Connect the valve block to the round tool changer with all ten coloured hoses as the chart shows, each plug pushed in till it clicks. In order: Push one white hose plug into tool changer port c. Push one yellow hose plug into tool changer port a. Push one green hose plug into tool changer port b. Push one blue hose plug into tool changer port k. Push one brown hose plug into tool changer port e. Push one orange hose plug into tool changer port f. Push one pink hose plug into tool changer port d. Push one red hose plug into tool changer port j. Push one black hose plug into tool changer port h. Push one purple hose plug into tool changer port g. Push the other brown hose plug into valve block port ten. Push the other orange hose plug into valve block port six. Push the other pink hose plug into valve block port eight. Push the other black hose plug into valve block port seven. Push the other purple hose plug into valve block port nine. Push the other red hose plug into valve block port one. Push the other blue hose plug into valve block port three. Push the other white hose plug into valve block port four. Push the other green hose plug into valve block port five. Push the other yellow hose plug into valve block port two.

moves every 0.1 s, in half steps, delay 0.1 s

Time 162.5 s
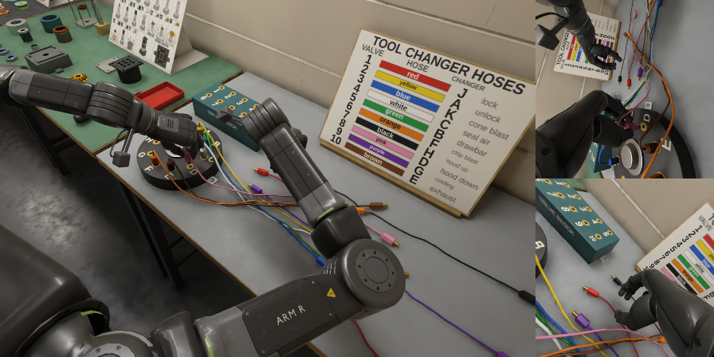C547 R509642395500600500545500589026t515526624i524567626m507567625r490540566l479539560e534613304 L452639400499592539400501494007t514467625i524444626m506445626r490457556l478458551e353594402

L494504502490500496500
L496506501489500494500
L498506501491500495500
L498508501494500496500
L499506503
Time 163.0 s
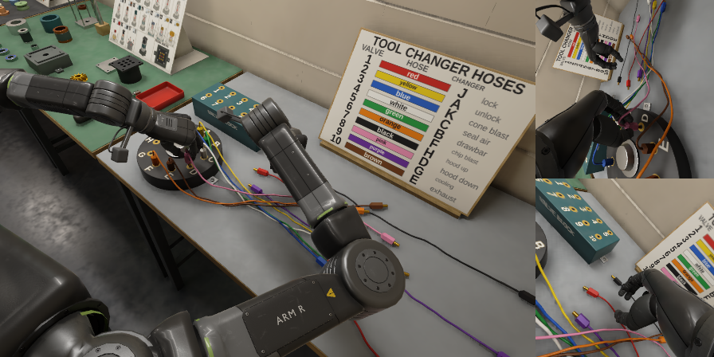C547 R509642395500600500545500589026t515526624i524567626m507567625r490540566l479539560e534613304 L452641401502595532400505494007t514467625i524444626m506445626r490457556l478458551e350596401

L501508502
L500508500
L499510498
hold
Lt502483495i498510497m500508497
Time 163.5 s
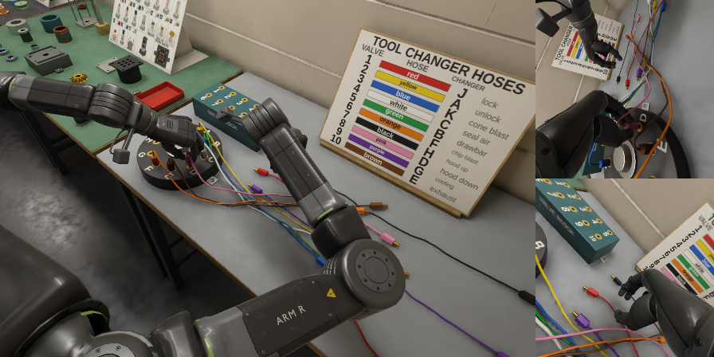C547 R509642395500600500545500589026t515526624i524567626m507567625r490540566l479539560e534613304 L452643401503595532400505494007t514467625i524444626m506445626r490457556l478458551e350598401

L499502498t503481494i498511496m500509496
Lt503480493i497512496m500510496
Lt503478493m500510495
L497504499
L497508499
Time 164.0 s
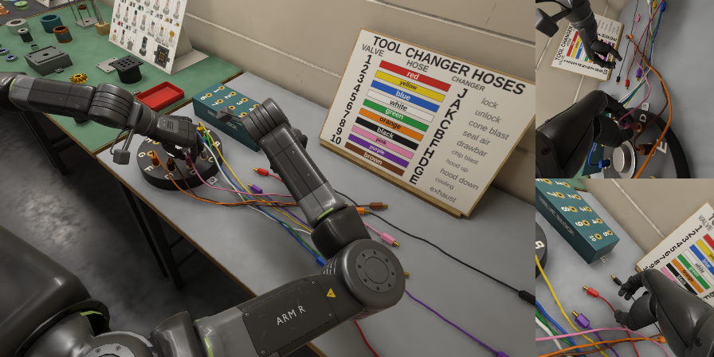C547 R509642395500600500545500589026t515526624i524567626m507567625r490540566l479539560e534613304 L452643401503595532400505494007t514467625i525445627m507446626r490457556l478458551e350598401

L497514499
L497518499e500502500
L496522500
L496522500
L496522500
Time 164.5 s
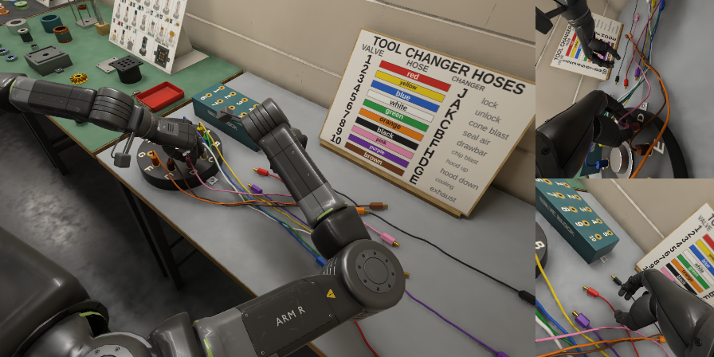C547 R509642395500600500545500589026t515526624i524567626m507567625r490540566l479539560e533613304 L452645401504595532400506494007t513467625i524445626m507446626r490457556l478458551e349598401

hold
L496514500
L496510500
L496506500
L496502500
L496500500
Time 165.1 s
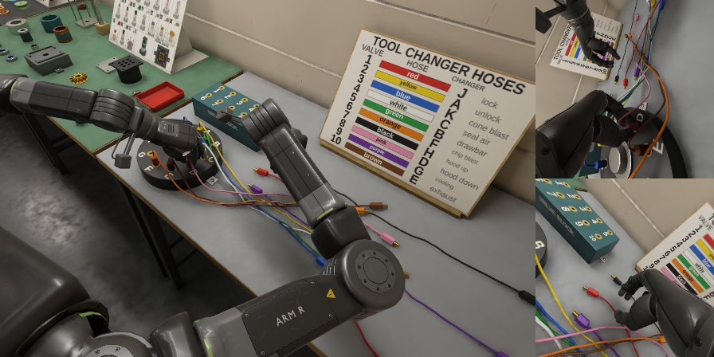C547 R509642395500600500545500589026t515526624i524567626m507567625r490540566l479539560e533613304 L452645401503595532400506494007t513467625i524445627m507446626r490457556l478458551e349598401

hold
hold
L496496500
L496494500
L497492499
Li497513495m498511495
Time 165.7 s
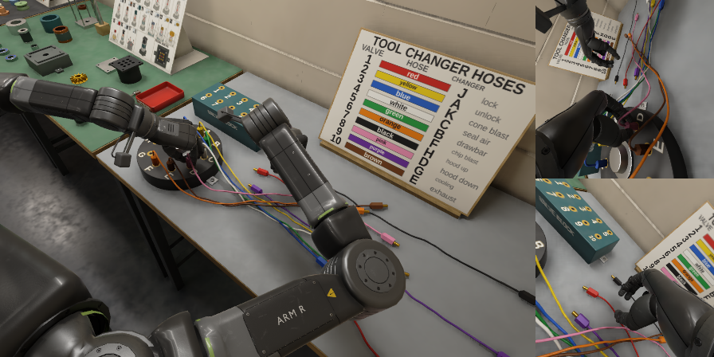C547 R509642395500600500545500589026t515526624i524567626m507567625r490540566l479539560e534613304 L452645401503595532400505494007t514467625i525445627m507445626r490457556l478458551e349598401

L497494499
hold
hold
R493496503 L497498499t503481493i496510496m500509495r500500501l500500501
R485492510e494492513 L497500499t502491497i498501499m501500498r500500503l500500503
R472486522e486488529 Lt501503498i499492499m501490499r500502509l500501505
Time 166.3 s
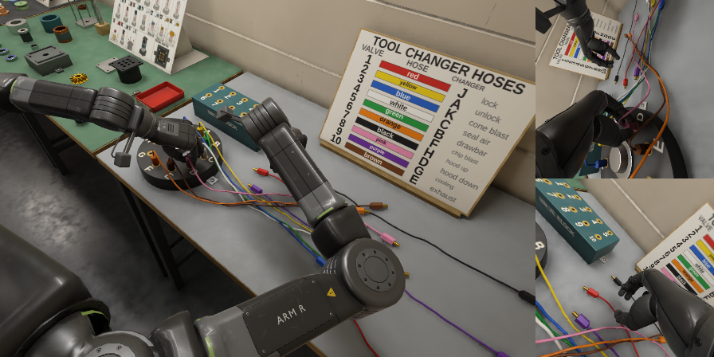C547 R507641396500600500545500589026t515526624i524567626m507567625r490540566l479539560e533612305 L452645401503595532400505494008t514467625i525443627m507444626r490458558l478458553e349598401

R462482530e479488539 L497500499t501507500m500488500r500501506l501502504
R456480535e471490546 Lt501508500i500488500m500488500r500501503l500501503
R458482534e470490544 Li499492500m500494500r500500502
R467484526 Li499496500m500499500l500500502
R478490515 L499498498t500502500
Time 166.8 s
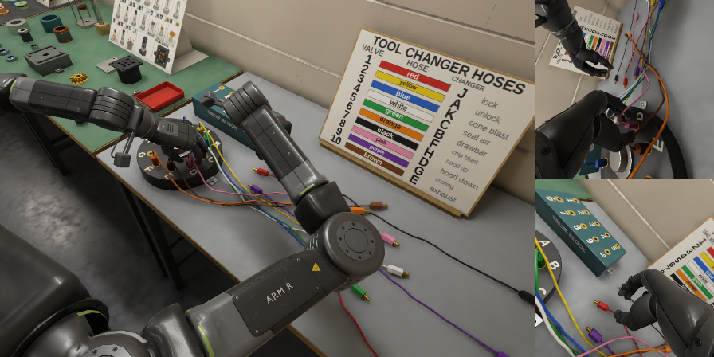C547 R498638404500600500545500589026t515526624i524567626m507567625r490540566l479539560e527609315 L452645401503595532400505493027t515474624i524432626m507432626r490459564l478460557e349598401

R490494506 L499488498r500500502
L499474498i500501500r500501501l501500501
L499454498r500501501
L501438497500498500500t500499500
L501430502498492501500l500501501
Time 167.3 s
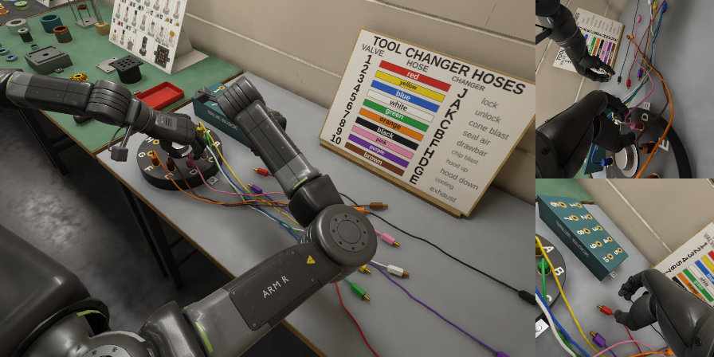C547 R497637405500600500545500589026t515526624i524567626m507567625r490540566l479539560e526609317 L452636401502595532400505493027t515475624i524433626m507433626r490460566l479460558e349594401

L501432508498484501500
L501446514501472502500
L501460519501466502500e528466500
L503468523501462502500
R499496498 L501470523501460502500
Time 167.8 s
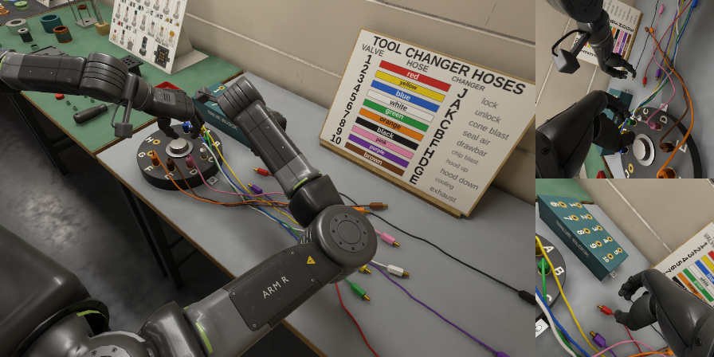C547 R497637405500600500545500589026t515526624i524567626m507567625r490540566l479539560e526609317 L452626406495595531404504471026t515474624i524433626m507433626r490460566l478461559e354586401

L503468523501460502500
L501468523501460502500
L501468523499460503500
L501468523500462504500
L501468523501462504500
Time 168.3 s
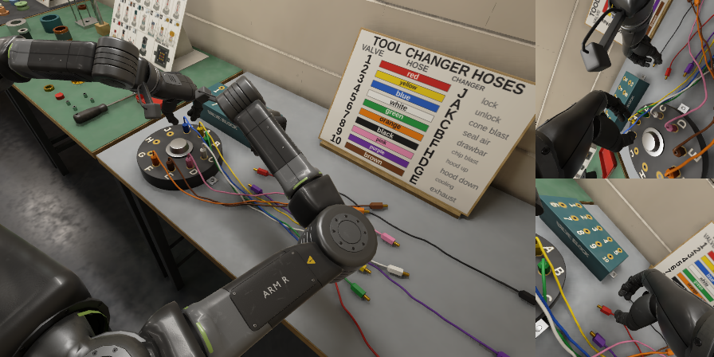C547 R497637405500600500545500589026t515526624i524567626m507567625r490540566l479539560e526609317 L452619412483595526420502441026t515474624i524433626m507433626r490460566l478461559e363581400

L501470523501460504500
L501468523501460502500e541470490
L501468523501460502500
L500468526501460502500
L501470523501462502500
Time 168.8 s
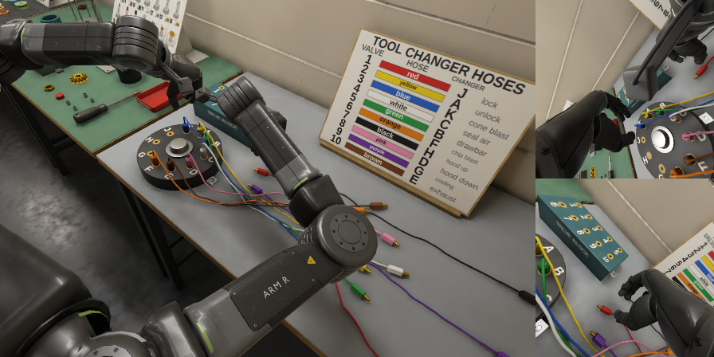C547 R497637405500600500545500589026t515526624i524567626m507567625r490540566l479539560e526609317 L452611418472594518447500415026t515474624i524433626m507433626r490460566l478461559e372574398

L500472522501466502500
L499476518501472502500
L499482513501480502500
L499488507501486502500
L499494503
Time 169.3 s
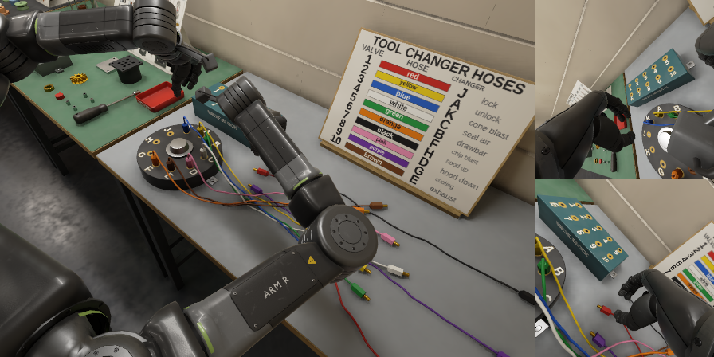C547 R497637405500600500545500589026t515526624i524567626m507567625r490540566l479539560e526609317 L452607422468594512463500407026t515474624i524433626m507433626r490460566l478461559e379571396

hold
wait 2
Rt500499500i500502500
Rt500491502i499511502m499491494
Rt500477502i497521502m498481478
Rt500471500i495531499m499479463
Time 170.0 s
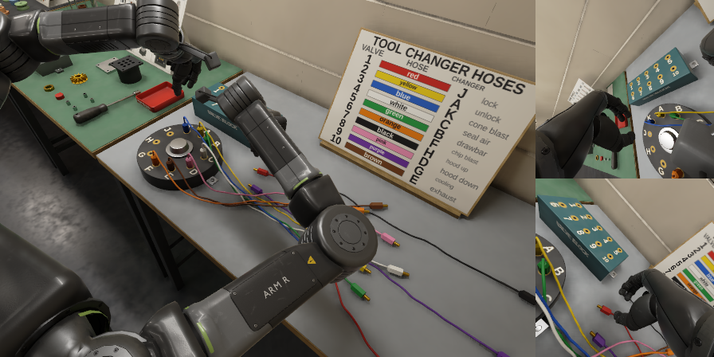C547 R497637405500600500545500589042t515511627i522584628m504552610r490540566l479539560e526609317 L452607422468594512464500407026t515474624i524433626m507433626r490460566l478461559e380571396

Rt500472497i493524497m501488461
Rt500482497i494516496m501495472
Rm500499488
Rt500496499m500499495
hold
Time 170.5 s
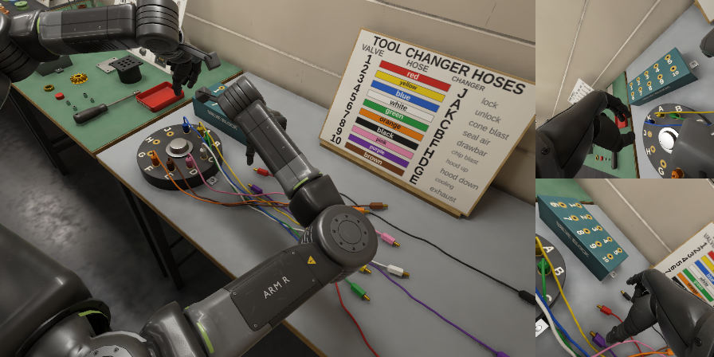C547 R497637405500600500545500589072t515488623i515605624m506544575r490540566l479539560e526609317 L452607422468594512464500407026t515474624i524433626m507433626r490460566l478461559e380571396

Rt501504501i500499500
Rt500512501i499494501
Rt500515500i499489501
Rt500513497i500485497
Rt500511491i500487493
Rt501512484i501488486
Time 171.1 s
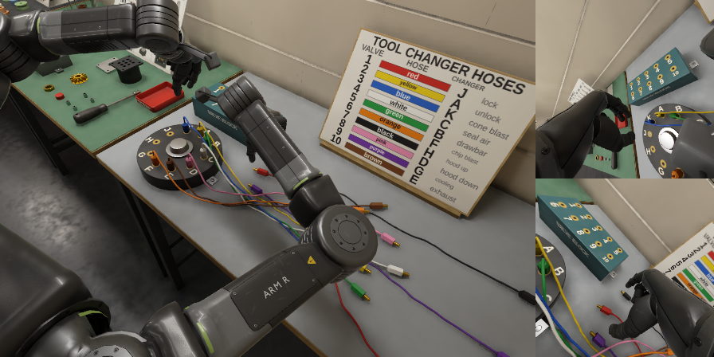C547 R497637405500600500545500589044t515507621i515587622m506544575r490540566l479539560e526609317 L452607422468594512464500407026t515474624i524433626m507433626r490460566l478461559e380571396

Rt501509486i501489486
Rt501511491i502490490
Rt500511497i501490496
Rt500504500i500500499
Rt500503499i500498499m500500498r500500499l500500499
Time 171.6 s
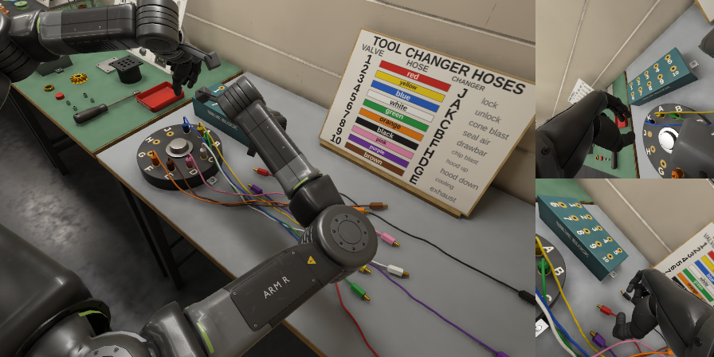C547 R497637405500600500545500589020t516523607i517572608m506544575r490540566l479539560e526609317 L452607422468594512464500407026t515474624i524433626m507433626r490460566l478461559e380571396

Rt500498499i500497500m500500499r500500501l499500500
Rt500501499l500499500
Rt500502500i500496500m500500501r500500501l500500501
Rt500501500i500499500l501500500
Rt501504499i501496498m500500499r500501498l500501499
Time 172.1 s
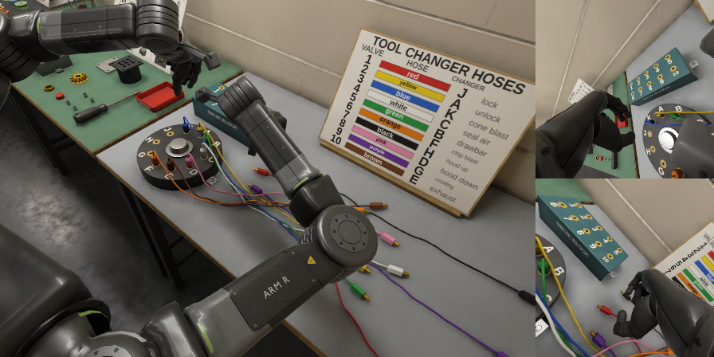C547 R497637405500600500545500589018t516524606i517569608m506543574r490540567l479539560e526609317 L452607422468594512464500407026t515474624i524433626m507433626r490460566l478461559e380571396

Rt501502500i500499500m501500500r500500499l500500499
Ri500497500
Rt500499501i500501501m500500501r500500501l500500501
Rt500500501
hold
Rt500501500
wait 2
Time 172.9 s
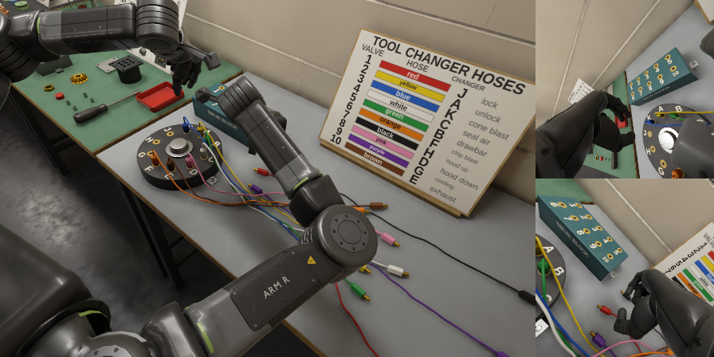C547 R497637405500600500545500589015t517526607i518568608m506543574r490540566l478539560e526609317 L452607422468594512464500407026t515474624i524433626m507433626r490460566l478461559e380571396

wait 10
R499506498
R499516498
R499532498
R499544498
R499554498
R499554498
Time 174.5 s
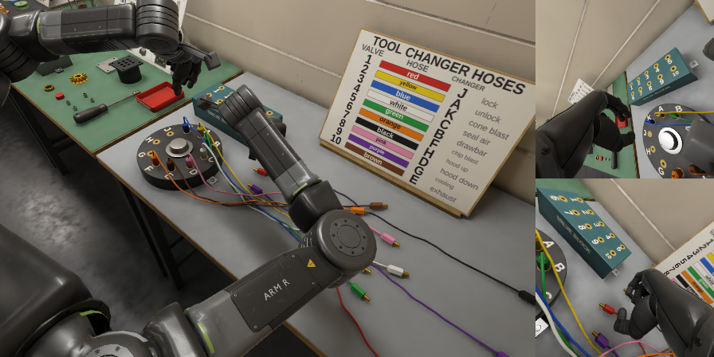C547 R497646405500600500545500589015t517526607i518568608m506543574r490540566l478539560e526614316 L452607422468594512464500407026t515474624i524433626m507433626r490460566l478461559e380571396

R497540499e500516494
R497526499
hold
R499504498
hold
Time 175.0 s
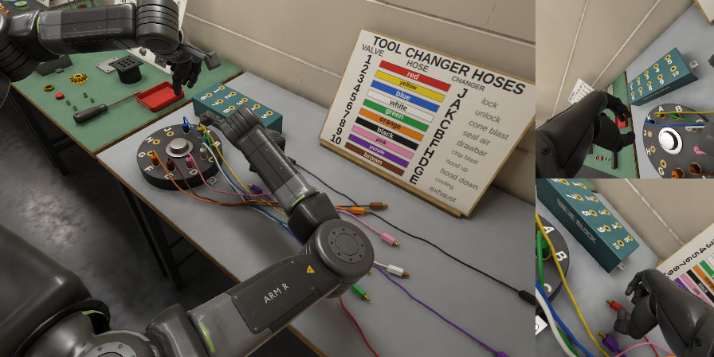C547 R497652405500600500545500589015t517526607i518568608m506543574r490540566l478539560e526616315 L452607422468594512464500407026t515474624i524433626m507433626r490460566l478461559e380571396

hold
hold
R499506498
R499516498500498500500
R499530498
R499536498500498500500
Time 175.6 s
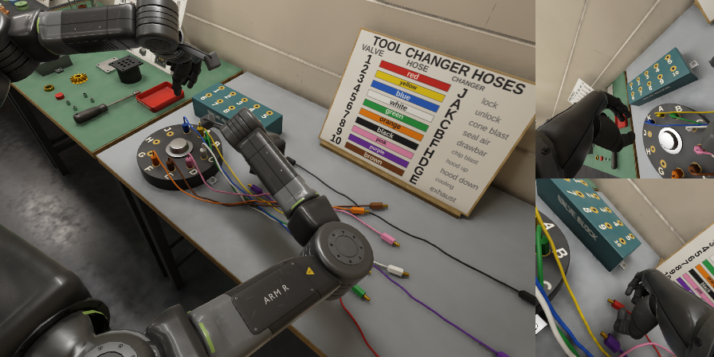C547 R497655405500600500544500590015t517526607i518568608m506543574r490540566l478539560e526618314 L452607422468594512464500407026t515474624i524433626m507433626r490460566l478461559e380571396

R499536498
R499530498
R499522498
R499516498
R499508498
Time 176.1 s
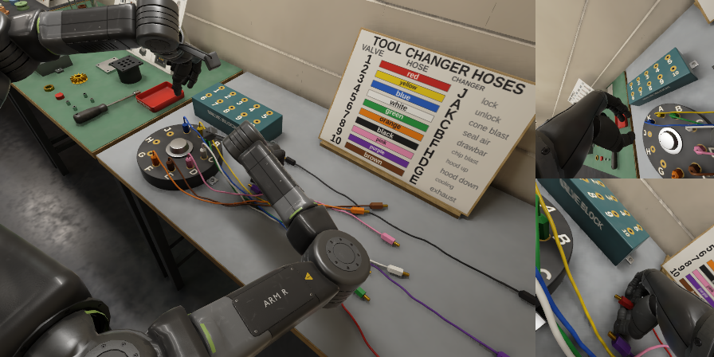C547 R497663405500600500544500590015t517526607i518568608m506543574r490540566l478539560e526622313 L452607422468594512464500407026t515474624i524433626m507433626r490460566l478461559e380571396

R497502499
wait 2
Rt500505500i500495501
hold
Ri500495500
Ri500495500
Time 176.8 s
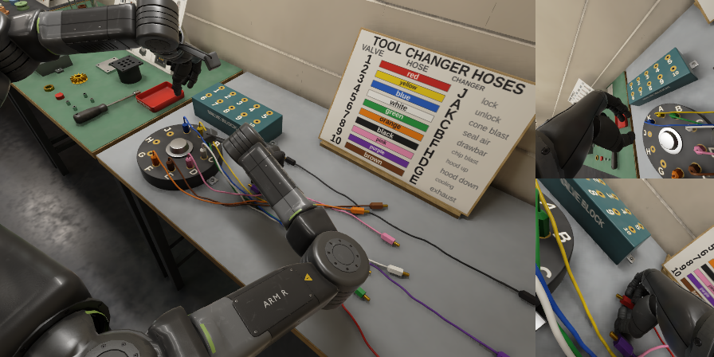C547 R497663405500600500544500590009t517530607i518564608m506543574r490540566l478539560e525622313 L452607422468594512464500407026t515474624i524433626m507433626r490460566l478461559e380571396

Rt500501500i500495500
Rt500502500i500495500
Rt500500499i500499499
Rt501504497i501496497m500500498r500500497l501500498
Rt501507496i501493496m500500497
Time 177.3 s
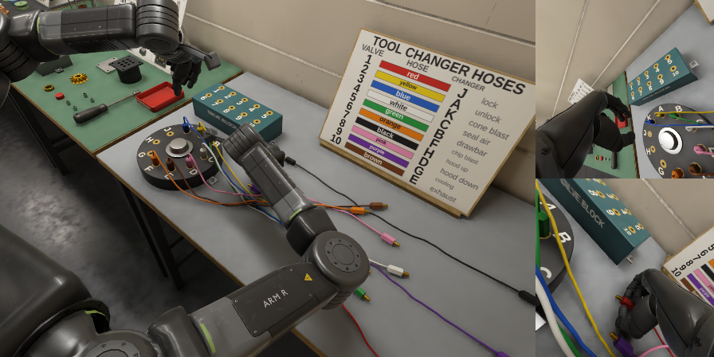C547 R497663405500600500544500590006t517531606i518560607m506543574r490540566l479539560e525622313 L452607422468594512464500407026t515474624i524433626m507433626r490460566l478461559e380571396

Rt501508496m500500497r500500497l501500497
Rt501508497i502492497m500500497r500500497l501500497
Rm500500497r500500497
Rt501508496i502492497m500500497r500500497l500500498
Rt501509496m500500497r500500497l500500498
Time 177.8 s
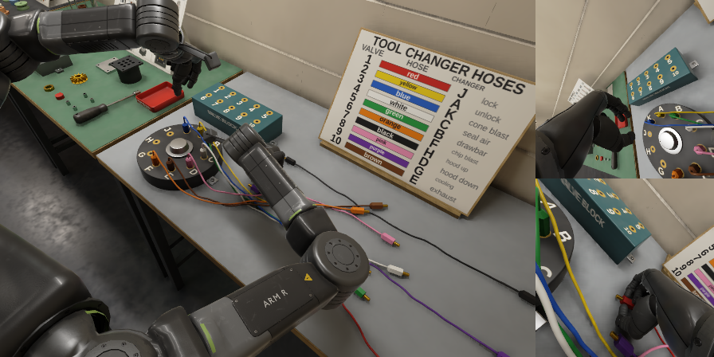C547 R497663405500600500544500590003t518533606i520559607m506544569r490540561l479540555e525622313 L452607422468594512464500407026t515474624i524433626m507433626r490460566l478461559e380571396

R500498500i500492497m500500497l500500498
R500496500m500500497r500501497l500501498 L497498499
R500488500 L491496506
R499480498m500501498l500501498 L483494516
R497468499 L466490533
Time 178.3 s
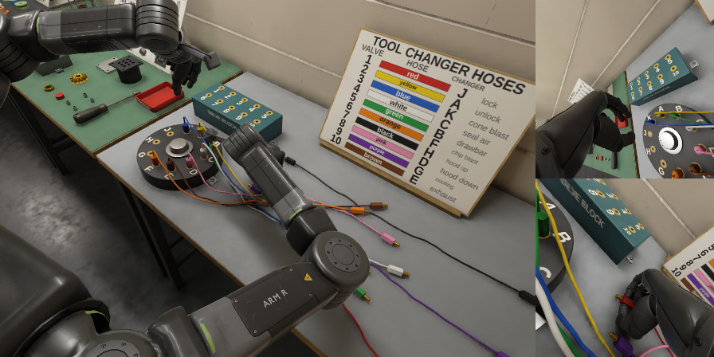C547 R497662405500600500544500590003t518533607i518559607m506544565r490541557l479541552e526621313 L451606423468594512464500407026t515474624i524433626m507433626r490460566l478461559e378571396

R497460497499498498500m500501498r499501499l500501499 L451488550
R495446498500496494500e502468510 L436484566e447500506
R490438497501494487500e501460514 L432482572
R488448496499492477500r500502499 L450478563
R483464494497488467500 L482480542
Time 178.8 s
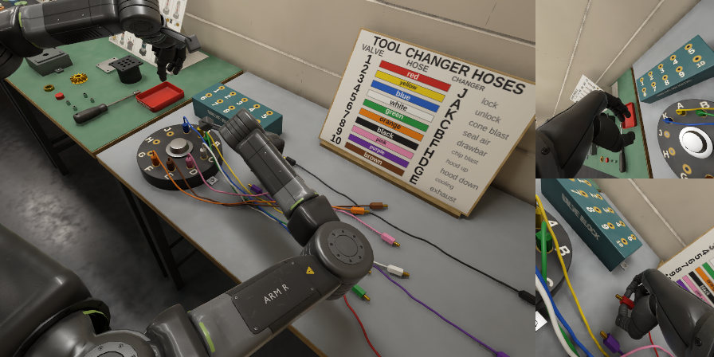C547 R496650404508600500540496591004t518533607i518558607m506545563r490542556l478542551e526614316 L437603439468594512464500407026t515474624i524433626m507433626r490460566l478461559e367572398

R483474494498486462500 L532484498
R484476491500484461500 L571490457
R483478490498484462500 L593496431e582486484
R486478491498484462500 L594496428e589486480
R482478492498484462500 L592498429e589490475
